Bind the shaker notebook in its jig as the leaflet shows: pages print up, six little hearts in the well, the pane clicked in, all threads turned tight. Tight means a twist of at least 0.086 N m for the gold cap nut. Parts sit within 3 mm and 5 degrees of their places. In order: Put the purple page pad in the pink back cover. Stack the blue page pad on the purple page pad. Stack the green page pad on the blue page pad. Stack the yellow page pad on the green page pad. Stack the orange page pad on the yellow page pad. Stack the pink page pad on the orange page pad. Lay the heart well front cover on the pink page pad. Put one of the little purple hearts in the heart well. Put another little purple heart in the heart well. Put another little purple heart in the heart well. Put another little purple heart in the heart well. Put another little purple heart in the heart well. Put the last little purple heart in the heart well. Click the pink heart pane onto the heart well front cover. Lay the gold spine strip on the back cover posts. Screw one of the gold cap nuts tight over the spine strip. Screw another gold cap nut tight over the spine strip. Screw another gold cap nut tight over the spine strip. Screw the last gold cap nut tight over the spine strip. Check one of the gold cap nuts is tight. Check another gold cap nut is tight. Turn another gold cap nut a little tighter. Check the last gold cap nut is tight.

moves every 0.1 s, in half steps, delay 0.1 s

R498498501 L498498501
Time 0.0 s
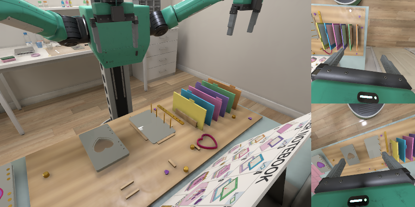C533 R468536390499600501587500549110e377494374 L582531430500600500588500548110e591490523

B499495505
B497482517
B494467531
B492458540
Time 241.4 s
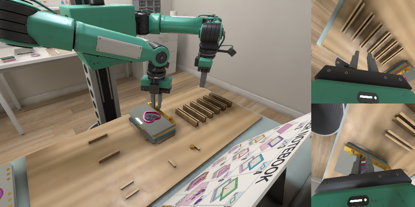C533 R499596393500600501594501467013e416511360 L549584418500600499462499408024e575535508

R496498500500608500500
R496498502500610500500
R498498501500608500500e509482509
R496498502500608500500
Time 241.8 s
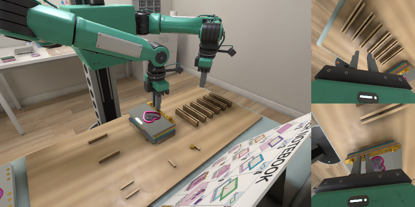C533 R499596393500600501538501408013e416508362 L549584418500600499462499408024e575535508

R496496502500608500500
R498496501500610500500e508476512
R498496501500608500500
R498496501500608500500
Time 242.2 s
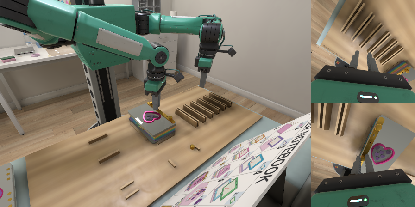C533 R499596393500600501457501410013e418502364 L549584418500600499461499408024e575535508

R498496501500608500500e511476515
R498496501502608499500
R499496503502610499500
R499496503500610500500e515472522
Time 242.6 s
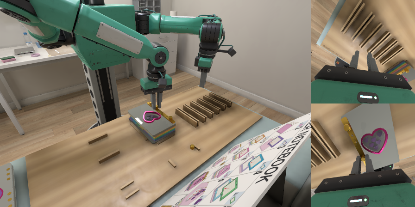C533 R499596393500600501408500461013e420497367 L549584418500600499461499408024e575535508

R498496501500608500500
R498496501500582500500
R498496501500540500500
hold
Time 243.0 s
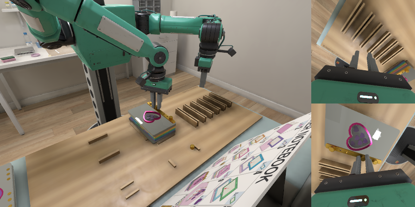C533 R499596393500600501410500545013e422490372 L549584418500600499461499408024e575535508

hold
R498496501500500500510
R498496501500500500509
hold
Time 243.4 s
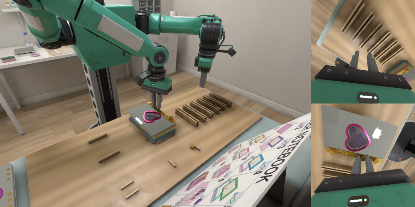C533 R499596393500600501413500549013e422490372 L549584418500600499462499408024e575535508

hold
R496498500500492500500
R496498500500454500500
R498500501500412500500
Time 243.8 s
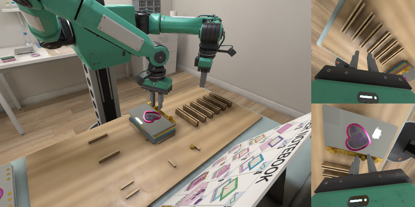C533 R499596393500600501411500546022e422490372 L549584418500600499462499408024e575535508

R497500499500394500500
R497500499500392500500e493532481
R496500502500394500500
R496498502499392498500
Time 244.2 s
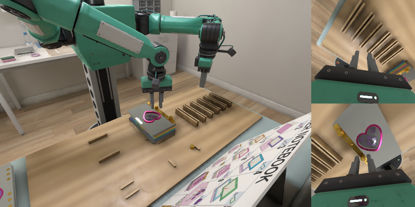C533 R499596393499600501403500474022e420496368 L549584418500600499462499408024e575535508

R498498501499392498500
R497498499500392500500
R498498501500392500500e498524490
R498500501500392500500
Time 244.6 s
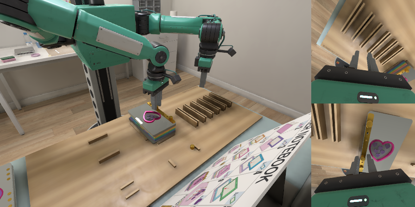C533 R499596393499600501454501411022e418503364 L549584418500600499462499408024e575535508

R496500502500392500500
R498500501499392498500
R497498499499392498500e497520493
R498498501500392500500
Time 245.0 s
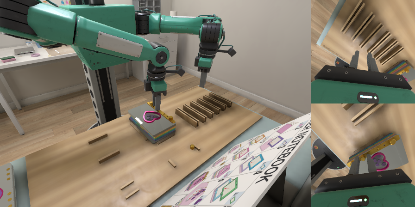C533 R499596393500600501536501407022e417508362 L549584418500600499462499408024e575535508

R496498502500392500500
R498498501500392500500
R498500501500390500500e500520496
R498498501500392500500
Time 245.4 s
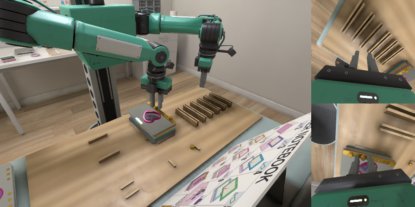C533 R499596393500600501589500454022e416512360 L549584418500600499462499408024e575535508

R496498500500392500500
R496498500500390500500e498514496
R498498501500392500500
R498498501500392500500
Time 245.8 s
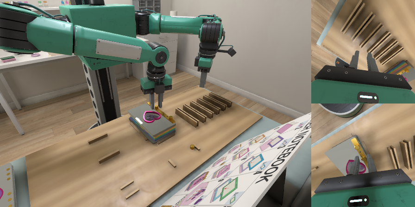C533 R499596393500600501589500545022e415515359 L549584418500600499462499408024e575535508

R498500501500392500500
R498500501500398500500e502510499
R498500501500438500500
hold
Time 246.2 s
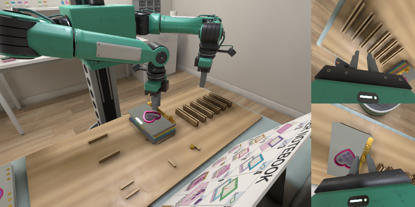C533 R499596393500600501538499593022e414518359 L549584418500600499462499408024e575535508

hold
R497498499499500498478
hold
hold
